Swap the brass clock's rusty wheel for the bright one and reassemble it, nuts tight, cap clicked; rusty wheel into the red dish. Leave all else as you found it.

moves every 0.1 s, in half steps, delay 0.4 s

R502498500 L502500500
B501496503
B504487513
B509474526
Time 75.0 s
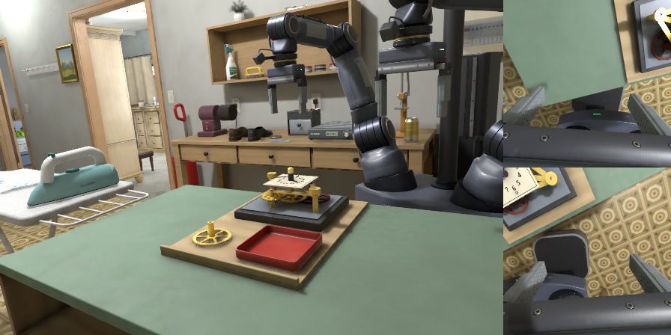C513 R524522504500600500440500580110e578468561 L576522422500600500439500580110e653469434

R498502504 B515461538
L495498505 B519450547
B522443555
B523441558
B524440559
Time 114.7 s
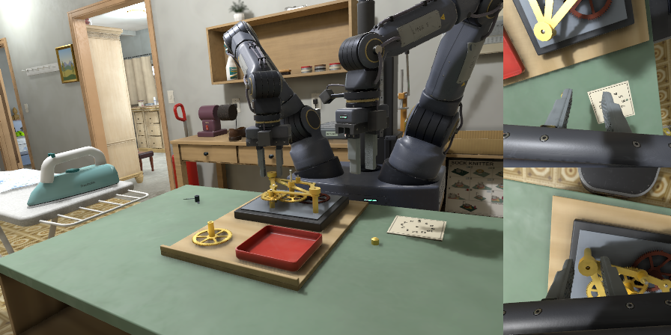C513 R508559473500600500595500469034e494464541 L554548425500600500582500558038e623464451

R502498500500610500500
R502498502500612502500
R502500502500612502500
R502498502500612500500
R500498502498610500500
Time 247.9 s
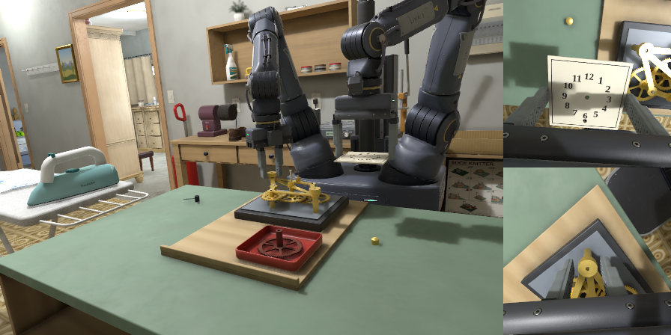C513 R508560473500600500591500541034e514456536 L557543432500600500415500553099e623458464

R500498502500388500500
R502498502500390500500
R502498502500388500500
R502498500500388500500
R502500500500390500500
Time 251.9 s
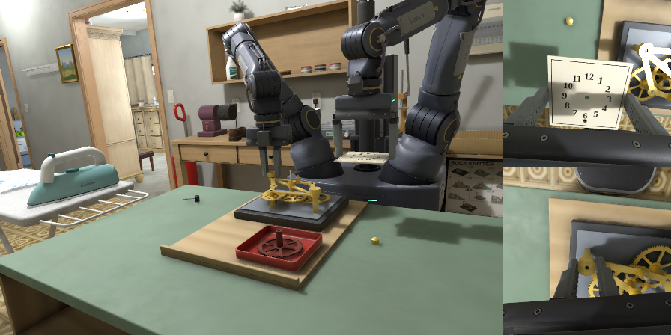C513 R508559473500600500592500460022e494465541 L557543432500600500415500553099e623458464

R500500502500612500500
R500500502500610500500
R500500502500610500500
R500500502500612500500
R500500502500610500500
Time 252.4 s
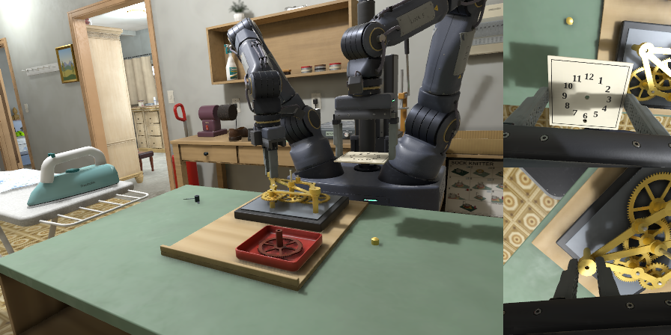C513 R508559473500600500522500402022e498462540 L557543432500600500415500553099e623458464

R500500502500610500500
R500500502500612500500
R500500502500612500500
R500500502500610500500
R500500502500612500500
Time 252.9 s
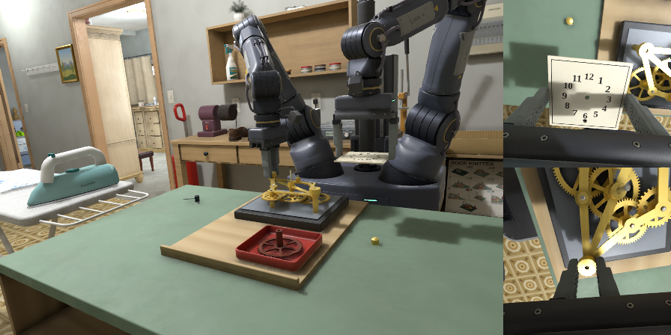C513 R508559473500600500432500426022e502460540 L557543432500600500415500553099e623458464

R500500500500610500500
R500500500500612500500
R500500502500612500500
R500500502500614500500
R500500502500612500500
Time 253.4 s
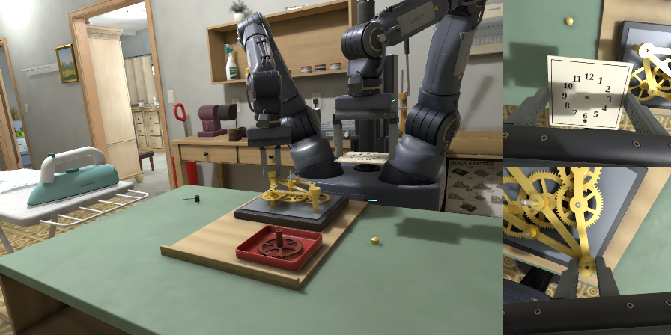C513 R508559473500600500401500516022e505459539 L557543432500600500415500553099e623458464

R500500502500610500500
R498500502500610500500e504498497
R498500502500612500500
R498500502500612500500
R498500502500612500500
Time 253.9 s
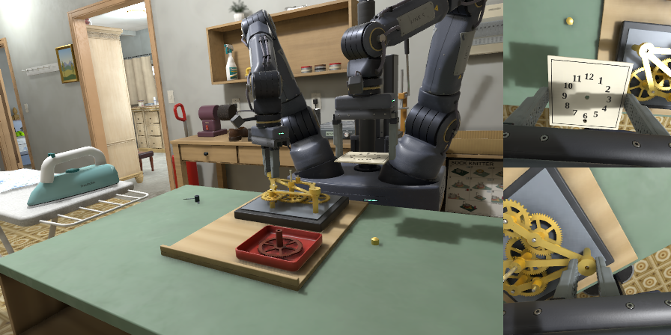C513 R508559473500600500458500591022e509457538 L557543432500600500415500553099e623458464

R500500502500610500500
R500500502500610500500
R500500502500602500500
R500500502500568500500
hold
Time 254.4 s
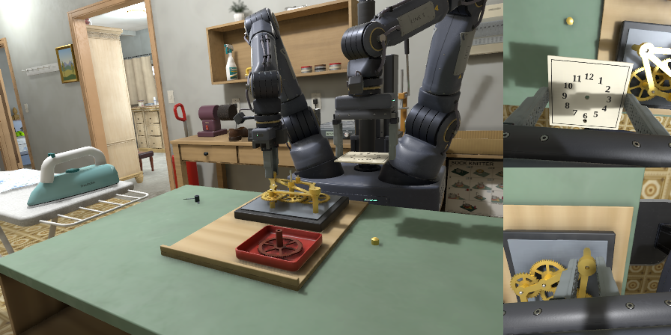C513 R508559473500600500553500585022e511457537 L557543432500600500415500553099e623457464

hold
hold
R500500502500500500512
hold
hold
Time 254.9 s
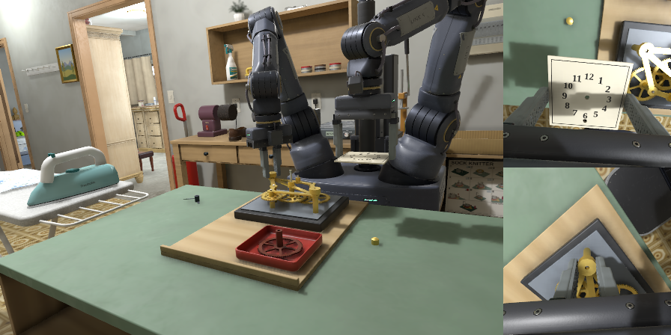C513 R508559473500600500592500540022e514456536 L557543432500600500415500553099e623457464

hold
R502498502500474500500
R502498502500434500500
R500498502498402500500
R502498502498390500500
R502498502500388500500
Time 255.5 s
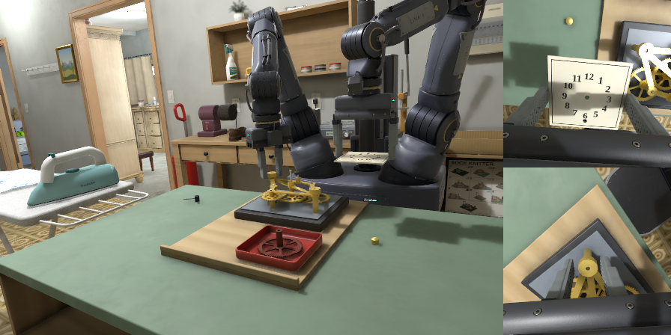C513 R508560473500600500591500541034e514456536 L557543432500600500415500553099e623457464

R502500502500388500500
R500500500500388500500
R500498502500390500500
R502498502500388500500
R502498502500390500500
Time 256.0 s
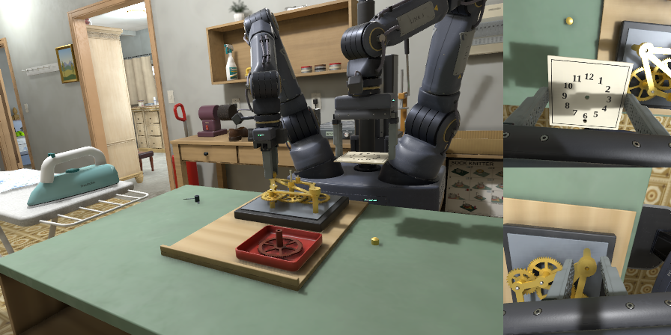C513 R508559473500600500527500596034e511457538 L557543432500600500415500553099e623457464

R502500500500390500500
R502500500500390500500
R500500502500390500500
R500498502500390500500
R502498502498390500500
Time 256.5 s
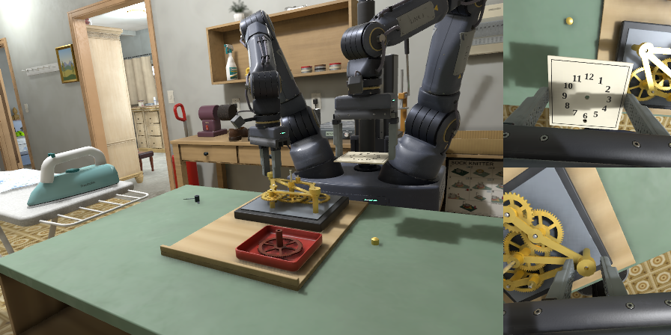C513 R508559473500600500435500576034e508458538 L557543432500600500415500553099e623457464

R502498500498388500500
R502500502500388500500
R502500502500390502500
R502498502500388502500
R502498502500388500500
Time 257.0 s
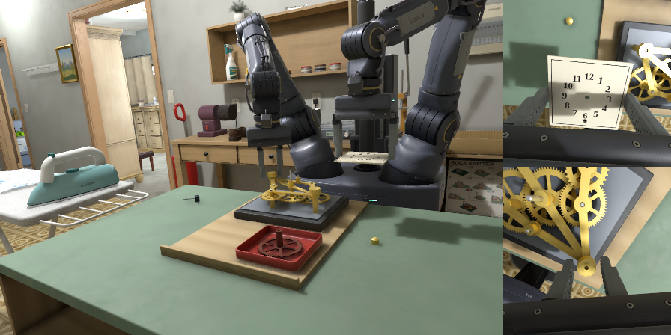C513 R508559473500600500401500488034e504459539 L557543432500600500415500553099e623457464

R500500500500390500500
R500500500500388500500
R502498502500388500500
R502498502500388500500
R502498502500386500500e477512503
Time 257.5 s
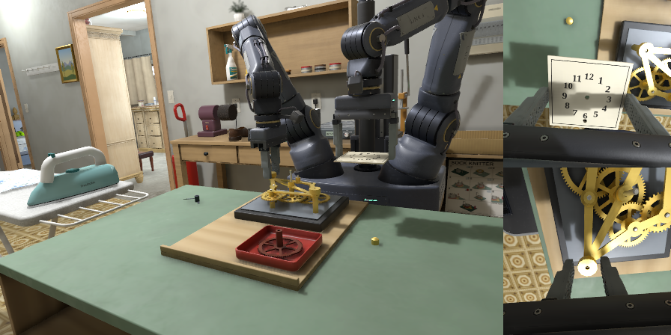C513 R508559473500600500454500411034e501460540 L557543432500600500415500553099e623457464

R502498500500390500500
R500500502500392500500
R500500502498390500500
R502500502500412500500
R502498500500452500500
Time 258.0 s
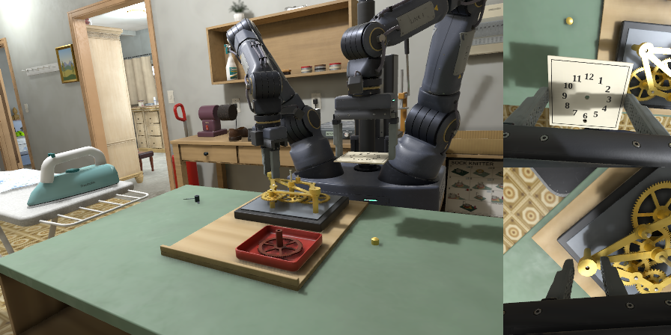C513 R508559473500600500541500409034e497463540 L557543432500600500415500553099e623457464

hold
hold
R502498502500502500466
hold
hold
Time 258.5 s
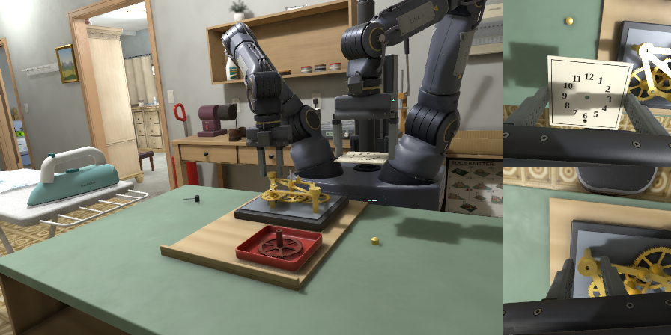C513 R508559473500600500594500465034e493465541 L557543432500600500415500553099e623457464

hold
hold
R500500502
R500500502500524500500
R500500502500564500500
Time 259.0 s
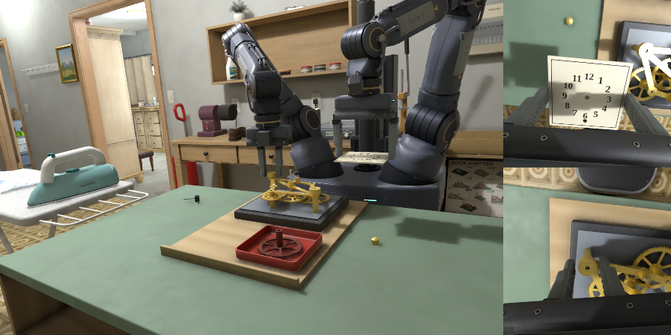C513 R508559473500600500593500464024e493465541 L557543432500600500415500553099e623457464

R500500502500596500500
R500500502500610500500
R500500502500612500500
R500500502500610500500
R500500502500612500500
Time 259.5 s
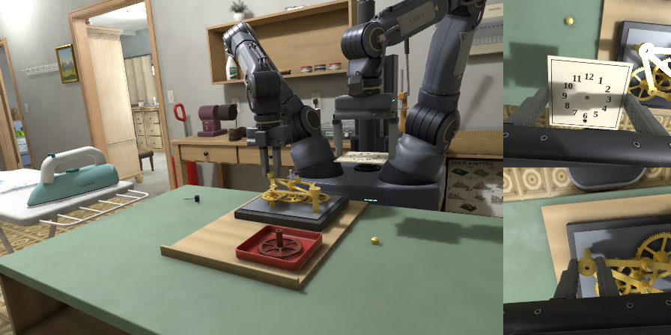C513 R508559473500600500580500440022e494464541 L557543432500600500415500553099e623457464

R500500502500612500500
R500500502500614500500
R500500502500612500500
R500500502500612500500
R500500502500612500500
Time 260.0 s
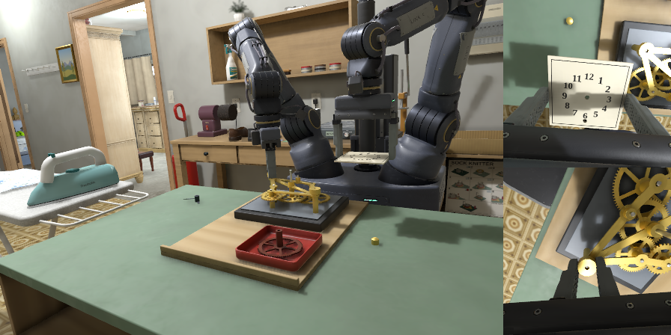C513 R508559473500600500494500400022e499462540 L557543432500600500415500553099e623458464

R500500502500612500500
R500500502500612500500
R500500502500610500500
R500500502500612500500
R500500502500612500500
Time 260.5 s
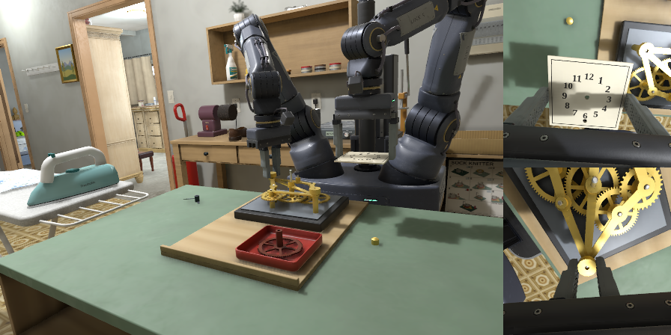C513 R508559473500600500413500450022e502460539 L557543432500600500415500553099e623458464

R500500502500612500500
R500500502500610500500
R500500502500610500500
R500500502500612500500
R500500502500610500500
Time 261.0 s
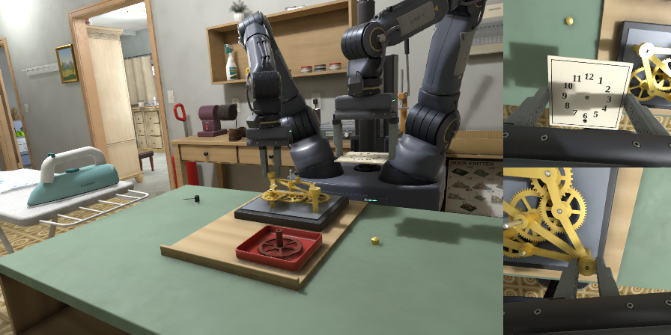C513 R508559473500600500410500544022e506458539 L557543432500600500415500553099e623458464

R500500502500610500500
R500500502500612500500
R500500502500610500500
R500500502500612500500
R500500502500610500500
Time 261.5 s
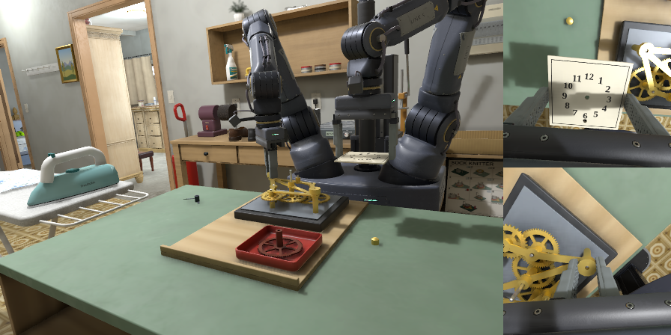C513 R508560473500600500487500599022e509457538 L557543432500600500415500553099e623458464

R500500502500610500500
R500500502500586500500e504498498
R500500502500546500500
hold
hold
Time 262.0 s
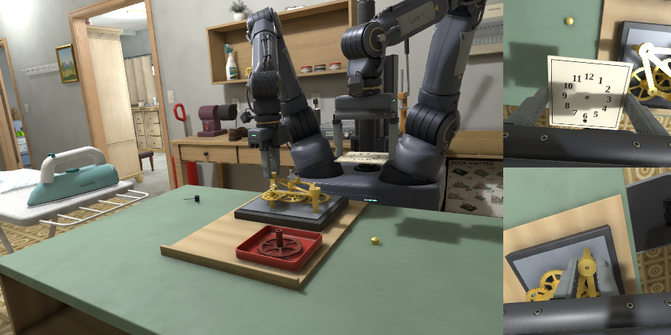C513 R508560473500600500575500566022e513456537 L557543432500600500415500553099e623457464

R500500502500500500512
hold
hold
hold
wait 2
R502498502500492500500
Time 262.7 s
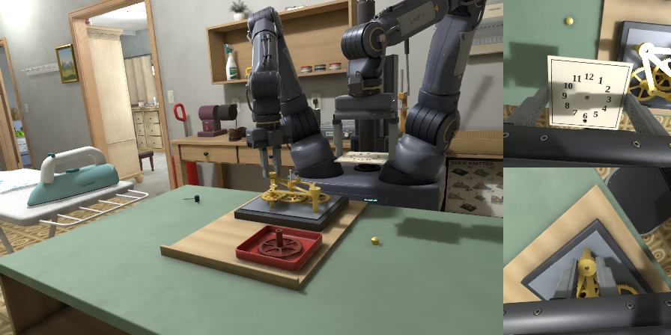C513 R508560473500600500592500540022e514456536 L557543432500600500415500553099e623457464

R502498502500456500500
R502498502498416500500
R502500502498392500500
R502500502500390500500
R502498500500390500500
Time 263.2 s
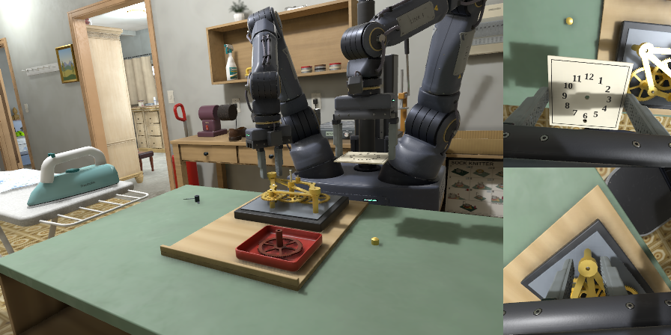C513 R508560473500600500591500542034e514456536 L557543432500600500415500553099e623457464

R500498500500388500500
R500498502500388500500
R502500502500388500500
R502498500500392500500
R502498502500388500500
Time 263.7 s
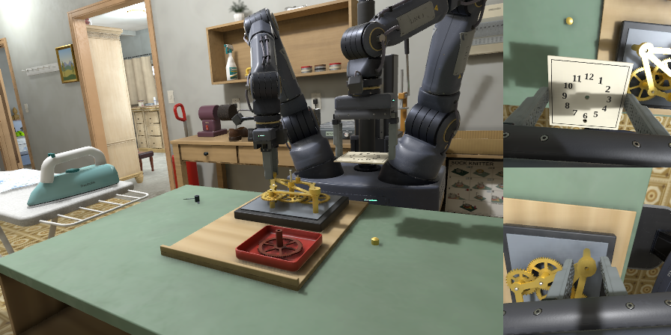C513 R508560473500600500527500596034e510457537 L557543432500600500415500553099e623457464

R502498502500388500500
R502500502500390500500
R500500500500390500500
R500500500500390500500
R500498502498388500500
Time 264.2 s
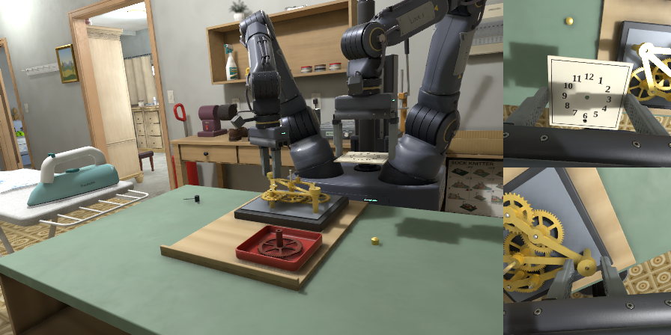C513 R508560473500600500435500576034e507458538 L557543432500600500415500553099e623457464

R502498502498388500500
R502498502500388500500
R502500502500388502500
R502500500500388500500
R502498502500388500500
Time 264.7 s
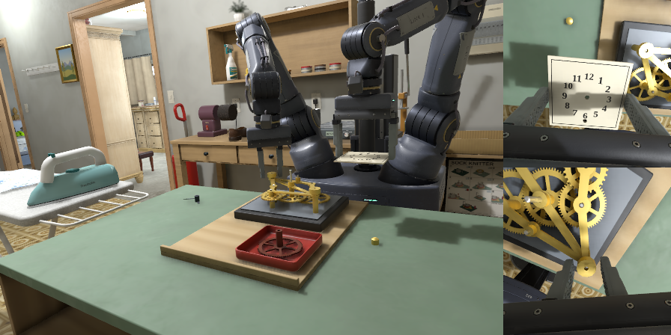C513 R508560473500600500401500489034e504459539 L557543432500600500415500553099e623457464

R500498502500390500500
R500498502500390500500
R502500500500390500500
R502500500498398500500
R502500502498432500500
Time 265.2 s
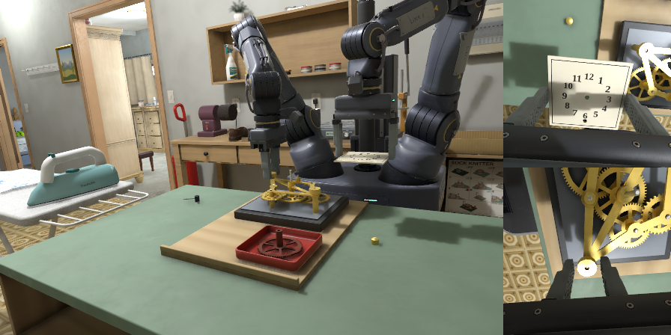C513 R508560473500600500455500411034e501461539 L557543432500600500415500553099e623457464

R502498502500474500500
hold
R502498500500500500466
hold
hold
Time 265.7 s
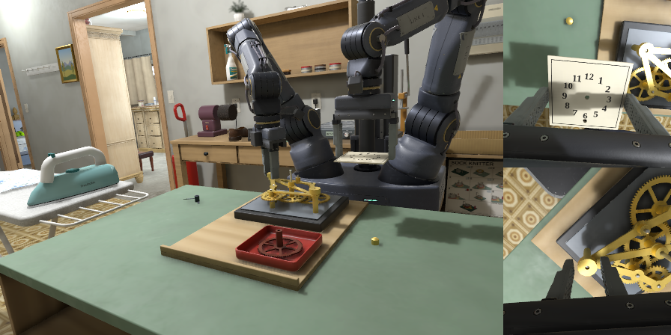C513 R508560473500600500539500408034e497462540 L557543432500600500415500553099e623457464

hold
R500500502500508500500
R500500502500542500500
R500500502500582500500
R500500502500604500500
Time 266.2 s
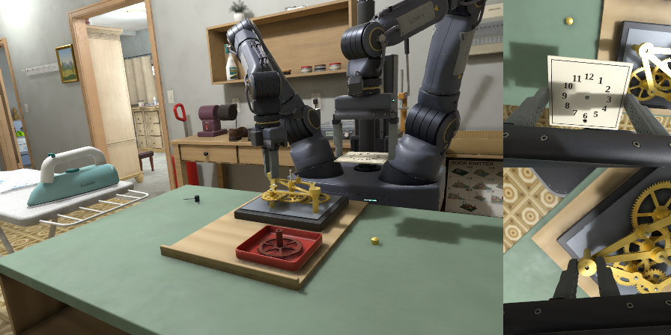C513 R508560473500600500541500409022e497462540 L557543432500600500415500553099e623457464

R500500502500610500500
R500500502500608500500
R500500502500610500500
R500500502500610500500
R500500502500610500500
